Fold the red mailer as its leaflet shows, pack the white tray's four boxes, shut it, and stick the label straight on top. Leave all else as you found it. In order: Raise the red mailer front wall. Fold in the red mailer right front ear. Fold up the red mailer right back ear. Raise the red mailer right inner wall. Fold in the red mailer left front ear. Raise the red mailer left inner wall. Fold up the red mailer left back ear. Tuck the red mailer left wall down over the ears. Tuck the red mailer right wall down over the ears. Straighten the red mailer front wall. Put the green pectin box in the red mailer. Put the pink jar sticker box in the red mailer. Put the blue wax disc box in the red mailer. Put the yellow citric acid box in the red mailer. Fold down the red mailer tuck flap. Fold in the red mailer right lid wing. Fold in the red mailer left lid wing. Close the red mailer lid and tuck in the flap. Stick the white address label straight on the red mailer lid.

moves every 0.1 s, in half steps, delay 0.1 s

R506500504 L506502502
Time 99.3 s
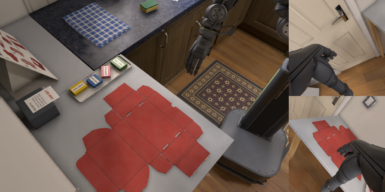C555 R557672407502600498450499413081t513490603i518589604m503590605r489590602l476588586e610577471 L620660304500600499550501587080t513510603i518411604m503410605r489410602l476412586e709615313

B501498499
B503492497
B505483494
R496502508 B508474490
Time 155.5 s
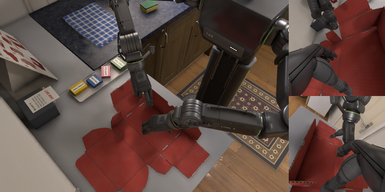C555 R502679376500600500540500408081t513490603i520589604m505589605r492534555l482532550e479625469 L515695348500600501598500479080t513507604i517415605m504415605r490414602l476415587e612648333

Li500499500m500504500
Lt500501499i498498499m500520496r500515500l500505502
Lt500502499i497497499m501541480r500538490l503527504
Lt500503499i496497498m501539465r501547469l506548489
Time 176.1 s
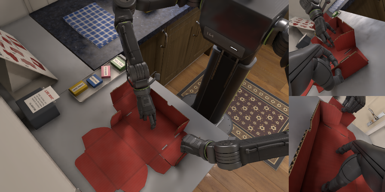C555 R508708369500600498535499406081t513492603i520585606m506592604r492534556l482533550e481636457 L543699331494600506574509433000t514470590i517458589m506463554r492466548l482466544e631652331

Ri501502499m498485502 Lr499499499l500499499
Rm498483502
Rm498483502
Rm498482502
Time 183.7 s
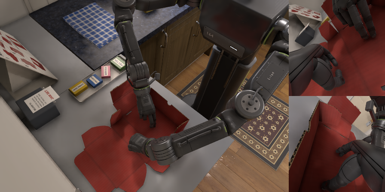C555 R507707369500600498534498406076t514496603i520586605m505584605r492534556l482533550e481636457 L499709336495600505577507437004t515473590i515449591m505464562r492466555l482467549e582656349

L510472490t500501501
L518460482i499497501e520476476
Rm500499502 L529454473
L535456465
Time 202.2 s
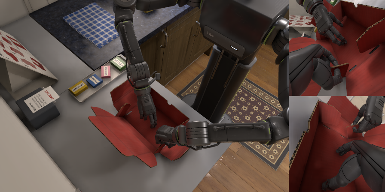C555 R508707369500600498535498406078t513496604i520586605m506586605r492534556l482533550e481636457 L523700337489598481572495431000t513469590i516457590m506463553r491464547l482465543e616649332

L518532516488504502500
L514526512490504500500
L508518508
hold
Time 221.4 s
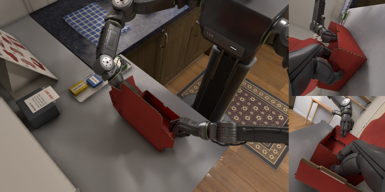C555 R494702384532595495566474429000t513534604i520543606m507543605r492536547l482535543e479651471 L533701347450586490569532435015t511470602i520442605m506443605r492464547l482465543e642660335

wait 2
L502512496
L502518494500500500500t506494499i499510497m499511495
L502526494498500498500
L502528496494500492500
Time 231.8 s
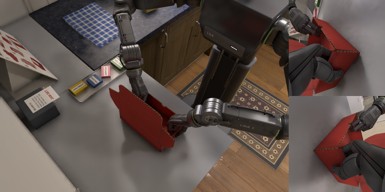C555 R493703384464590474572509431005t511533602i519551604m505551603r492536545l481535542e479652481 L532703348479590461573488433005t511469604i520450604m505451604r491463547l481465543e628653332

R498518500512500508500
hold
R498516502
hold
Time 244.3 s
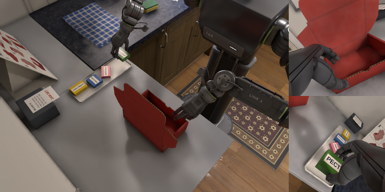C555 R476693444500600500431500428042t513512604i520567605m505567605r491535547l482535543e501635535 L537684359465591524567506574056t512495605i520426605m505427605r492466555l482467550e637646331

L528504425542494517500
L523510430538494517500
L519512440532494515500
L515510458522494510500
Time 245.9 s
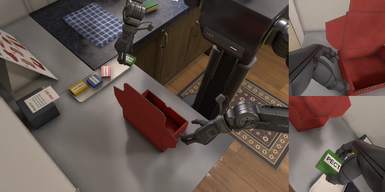C555 R484685426500600501456500410042t513512604i520567605m505567605r491536547l482535543e491638525 L542685343453574548563490577058t512496605i520425605m505426605r492466555l482467550e653646334

R552496399498452500500
R550496399498452500500e458520395
R552496399498450500500e464516391
R552498399498450500500e470510389
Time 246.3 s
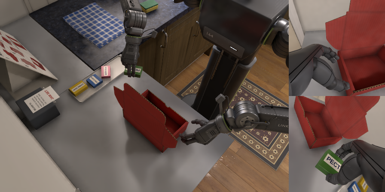C555 R493684407500600501487500401042t513512604i520567605m505567605r491536547l482535543e481643503 L542685343453574548563490577058t512496605i520425605m505426605r492466555l482467550e653646334

R552498399498452500500e478514384
R550498399498452500500e484512386
R550498399498452500500i500489499r500501500
R550498399498452500500
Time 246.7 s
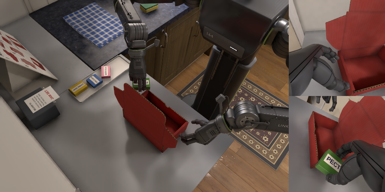C555 R501684389500600500516500401042t513512604i520567605m505567605r491536547l482535543e478645484 L542685343453574548563490577058t512496605i520425605m505426605r492466555l482467550e653647334

R552498401498452500500
R552498405498452500500
R554500411498452500500
R556502417498452500500
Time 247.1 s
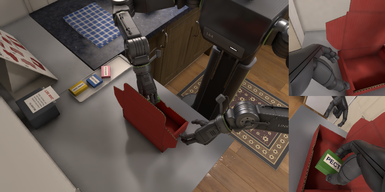C555 R510684372500600500543500410042t513512604i521567605m506567605r492536547l482536543e480647464 L542685343453574548563490577058t512496605i520425605m505426605r492466555l482467550e653647334

R558506423498452500500
R557514431498454500500
R547540443498460500500
R535572457498470502500e537536441
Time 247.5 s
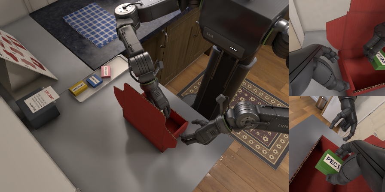C555 R519686359501600500566500425042t513512604i521567605m506567605r492536547l482536543e486650447 L542685343453574548563490577058t512496605i520425605m505426605r492466555l482467550e653647334

R519594474e529544467
R508598490e520544484
R500582500498498500500e514540494
R498560504t501517497i499491499m499491498
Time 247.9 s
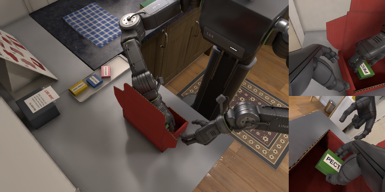C555 R521702356500600500571500430042t513512604i521567605m506567605r492536547l482536543e490657443 L542685343453574548563490577058t512496605i520425605m505426605r492466555l482467550e653646334

R498532504t500506500i500497500m500497500
R500514504t500499500i500501500m500501500
Rt500499500i500501500m500501500
Rt500499500i500502500m500502500
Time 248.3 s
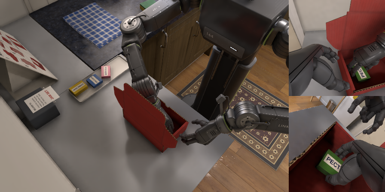C555 R521706356500600500572500430046t512510605i521568605m505568605r492536547l482536543e490659443 L542685343453574548563490577058t512496605i520425605m505426605r492466555l482467550e653646334

Rt500498500i500503500m500502500
Rt500495500i500505500m500505500r500499501l500499501
Rt500496500i500503500m500504500r500500503l500500502
Rt500498500i499501500m500502500r500499504l500499503
Rl501498505
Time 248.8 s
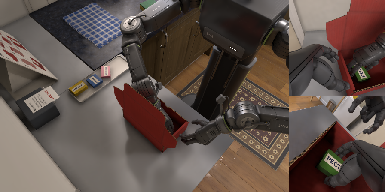C555 R521706356500600500572500430055t512505605i521573605m505573605r492536550l482535545e490659444 L542685343453574548563490577058t512496605i520425605m505426605r492466555l482467550e653646334

Rr500498504
Rl500500502
Rr500499503l500500502
hold
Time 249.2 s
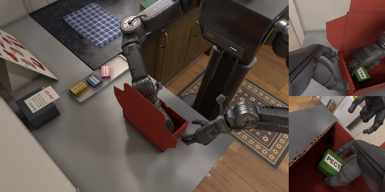C555 R521706356500600500572500430055t512505605i520573605m505573605r492534555l482533549e490659444 L542685343453574548563490577058t512496605i520425605m505426605r492466555l482467550e653646334

R500496502
R502488502
R502476504
R502452504
R502430506
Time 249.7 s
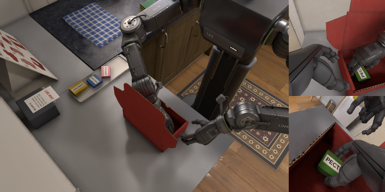C555 R521704356500600499572500430055t512505605i520573605m505573605r492534555l482533550e490658444 L542685343453574548563490577058t512496605i520425605m505426605r492466555l482467550e653646334

R502414506
R502410508500502500500
R494416518500516500500e482456514
R483428534502530500500e471454539
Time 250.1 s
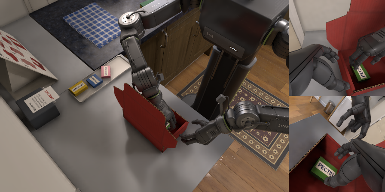C555 R521690356500600499571500430055t512505605i520573605m505573605r492534555l482533550e488651444 L542685343453574548563490577058t512496605i520425605m505426605r492466555l482467550e653646334

R469452545500542500500
R463474553500546500500
R459492555500548498500
R459498553500548498500
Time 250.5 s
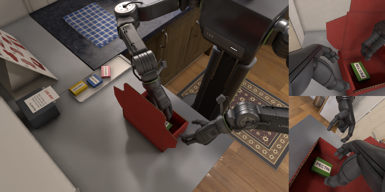C555 R517683363499600499552500415055t512505605i520573605m505573605r492534555l482533550e482646455 L542685343453574548563490577058t512496605i520425605m505426605r492466555l482467550e653646334

R459502553500550498500
R459502553502548500500
R459502555502548500500
R459502555502548500500
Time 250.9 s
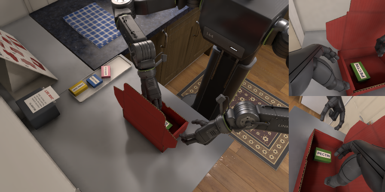C555 R509683372500600500526500403055t512505605i520573605m505573605r492534555l482533550e479646467 L542685343453574548563490577058t512496605i520425605m505426605r492466555l482467550e653646334

R459502553500548500500
R457502553500548500500
R457502553500548500500
R459502553500548500500
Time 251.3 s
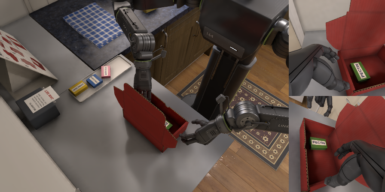C555 R502683381500600499497499400055t512505605i520573605m505573605r492534555l482533550e478645477 L542685343453574548563490577058t512496605i520425605m505426605r492466555l482467550e653646334

R459502553502550500500
R459502553502550500500e499492546
R459502553502548502500
R459502553500548502500
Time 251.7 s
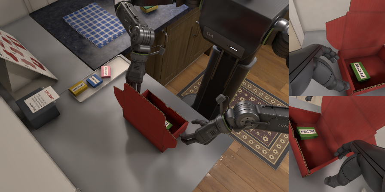C555 R495684390500600500469500405055t512505605i520573605m505573605r492534555l482533550e478645485 L542685343453574548563490577058t512496605i520425605m505426605r492466555l482467550e653646334

R459502553500548502500
R459502553500548500500e503488536
R459502551500548500500e501472534
R459502551502548500500e501466528
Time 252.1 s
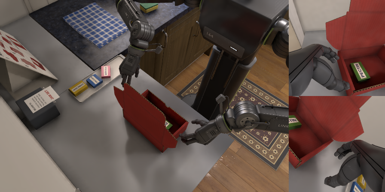C555 R488685399500600499443499418055t512505605i520573605m505573605r492534555l482533550e478643492 L542685343453574548563490577058t512496605i520425605m505426605r492466555l482467550e653646334

R459502553502548500500e504466524
R459502553502548500500e504464524 Le498498500
R459502553500550500500e504464522 Le498502500
R459502553500550500500e506464520
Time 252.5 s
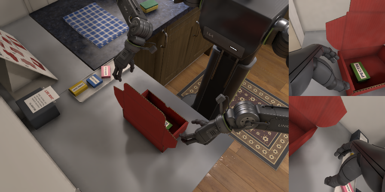C555 R481685408500600500423500437055t512505605i520573605m505573605r492534555l482533550e479637497 L542685343453574548563490577058t512496605i520425605m505426605r492466555l482467550e653646334

R459502553500550500500e506466516
R459502553502548502500e506458512
R457502553502548502500e506452510 Le496494498
R455508555502548502500e506450510
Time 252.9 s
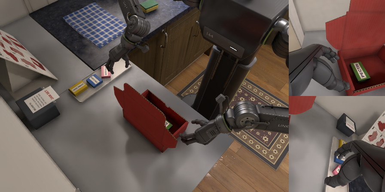C555 R474686415500600499409500459055t512505605i520573605m505573605r492534555l482533550e480632500 L542685343453574548563490577058t512496605i520425605m505426605r492466555l482467550e653647334

R449522557502542500500e508464512
R447538557502534500500
R451546547500522500500
R463542533 L500498502
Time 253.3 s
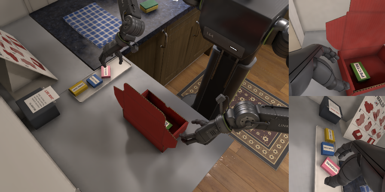C555 R466689425500600500402500483055t512505605i520573605m505573605r492534555l482533550e481626503 L542685343453574548563490577058t512496605i520425605m505426605r492466555l482467550e653646334

R478528520
hold
hold
hold
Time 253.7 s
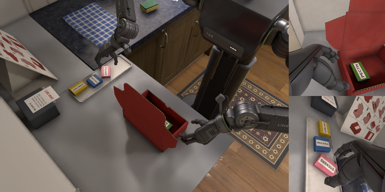C555 R461695429500600500401500487055t512505605i520573605m505573605r492534555l482533550e482629505 L541685343453574548563490577058t512496605i520425605m505426605r492466555l482467550e653646334

hold
hold
R500508502
R496520502
R490534502
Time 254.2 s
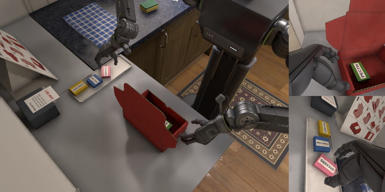C555 R461696429500600500401500487055t512505605i520573605m505573605r492534555l482533550e482629505 L542685343453574548563490577058t512496605i520425605m505426605r492466555l482467550e653646334

R486544500
R484546500
R488542500t500503500i500497500m500497500
R492530502t500508500i500492500m500492500
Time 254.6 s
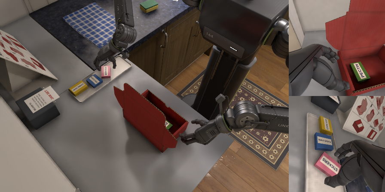C555 R458703429500600500401500487055t512505605i520572605m505573605r492534555l482533550e481632503 L542685343453574548563490577058t512496605i520425605m505426605r492466555l482467550e653646334

R498518502t500512500i500488500m500488500
Rt500511500i500493500m500490500
Rt501504500i500498500m500498500
Rt501513498i499495499m500496498r500500498l500500498
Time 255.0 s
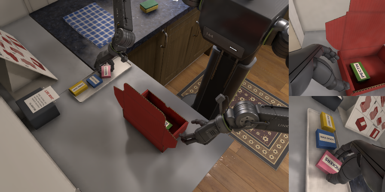C555 R457706429500600500401500487038t513514605i520564605m506565605r492534555l482533549e481632502 L542685343453574548563490577058t512496605i520425605m505426605r492466555l482467550e653646334

Rt502521495i499490498m499492497
R506490502t502521495m499491497r500500497l501500498e500492498
R510476502t502523494i499487497m499488497l501501498e502486502
R518452502m500488497r500500498
R526436505r500500498l500500498
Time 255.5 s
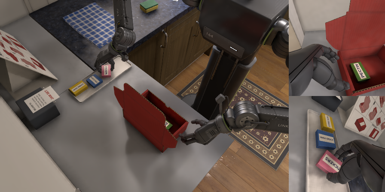C555 R459703429500600500401500487036t513515604i520564605m505564605r492534552l482534547e481631503 L541685343453574548563490577058t512496605i520425605m505426605r492466555l482467550e653646334

R526436505r500500498l500500498
R522452504
R512472502t501523494i499488498r500500498l500500498
hold
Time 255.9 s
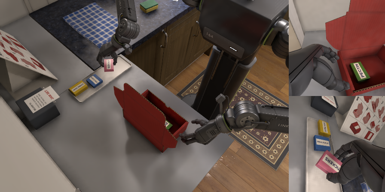C555 R462694430500600500401500487036t513514604i520563605m505564605r492534549l482534545e482629506 L542685343453574548563490577058t512496605i520425605m505426605r492466555l482467550e653646334

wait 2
Rr500501499l500501499
hold
R506492496500496500500
R514484486500488500500
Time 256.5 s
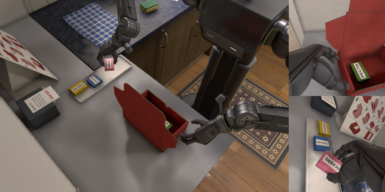C555 R462694430500600500401500487036t512515604i520564605m505564605r492534548l482535543e482629506 L542685343453574548563490577058t512496605i520425605m505426605r492466555l482467550e653646334

R523472472500476500500r499501499
R533462461500464500500
R539460455500458500500
R543462451500454500500e496480484
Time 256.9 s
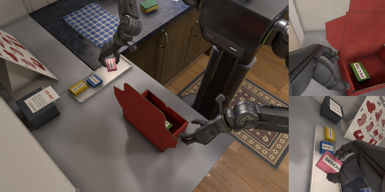C555 R467688424500600500405500470036t512515604i520564605m505564605r491535547l482535543e482627505 L542685343453574548563490577058t512496605i520425605m505426605r492466555l482467550e653646334

R543470449500454500500e496476476
R545478449500452500500
R545486449500454500500
R547490447498452500500
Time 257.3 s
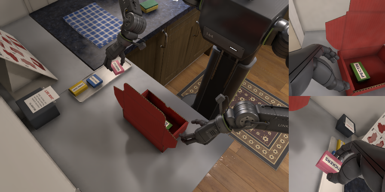C555 R474684415500600501416500445036t512515604i520564605m505564605r491535547l482535543e481623501 L542685343453574548563490577058t512496605i520425605m505426605r492466555l482467550e653646334

R547494447498454500500
R547498447498454500500
R547500447500454498500
R545500447500454498500
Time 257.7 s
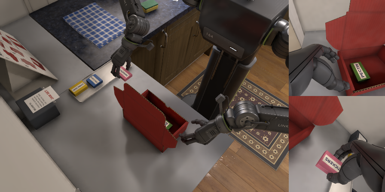C555 R482684405499600500434500425036t512515604i520564605m505564605r491535547l482535543e480622495 L542685343453574548563490577058t512496605i520425605m505426605r492466555l482467550e653646334

R545498447498452498500e495488460
R547498449498452500500e497486456
R547498449498454500500e497486454
R547498449498454500500e499490450
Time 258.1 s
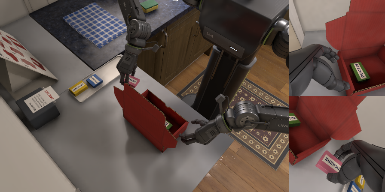C555 R489684396499600500458500409036t512515604i520564605m505564605r491535547l482535543e479620488 L542685343453574548563490577058t512496605i520425605m505426605r492466555l482467550e653646334

R545498447498454500500t503523495r500501500e499492450
R545498447498454500500e501492446
R545498447498454498500
R547498447500454498500
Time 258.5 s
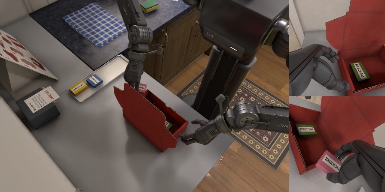C555 R497684387500600500484500401037t513514605i520563605m505564605r491536547l482535543e479618479 L542685343453574548563490577058t512496605i520425605m505426605r492466555l482467550e653646334

R547498447500454500500
R547498447498454500500
R545500449498452500500
R545500449498452500500
